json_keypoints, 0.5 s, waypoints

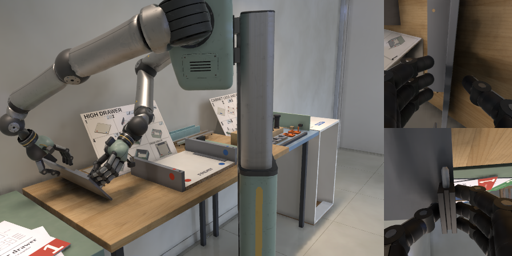R 423 45 108, 48 66 -58, -81 58 0, 12, tips 0 -15 144, 23 15 146, 0 15 146, -23 15 146. L 588 -28 114, -36 -48 -80, 47 65 -60, 34, tips 0 27 145, 23 -25 147, 0 -25 147, -23 -25 146. Base. Camera -27 1035 521, 11 -96 -24, -99 -11 -4
{"right": {"points": [365.9, -34.4, 177.7, 436.0, 35.4, 107.8, 409.9, 54.1, 107.7], "thumb": [0.0, -14.9, 144.2], "index": [23.0, 15.0, 146.0], "middle": [0.0, 14.8, 145.8], "ring": [-23.0, 14.7, 145.9]}, "left": {"points": [631.6, 29.6, 210.0, 600.8, -10.1, 97.7, 575.4, -45.3, 130.2], "thumb": [0.0, 27.0, 145.1], "index": [23.0, -25.4, 146.6], "middle": [0.0, -25.0, 146.5], "ring": [-23.0, -25.4, 146.4]}, "base": [0.0, 0.0, 0.000]}

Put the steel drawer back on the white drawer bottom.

{"right": {"points": [365.8, -34.2, 178.0, 431.4, 38.8, 108.1, 414.7, 50.8, 108.0], "thumb": [0.0, 9.9, 131.5], "index": [23.0, 1.3, 140.9], "middle": [0.0, 1.0, 140.0], "ring": [-23.0, 1.2, 140.9]}, "left": {"points": [626.0, 22.0, 196.3, 594.1, -18.8, 85.2, 570.6, -51.6, 115.4], "thumb": [0.0, 23.0, 145.2], "index": [23.0, -22.4, 146.6], "middle": [0.0, -22.0, 146.5], "ring": [-23.0, -22.4, 146.4]}, "base": [0.1, 0.0, 0.000]}
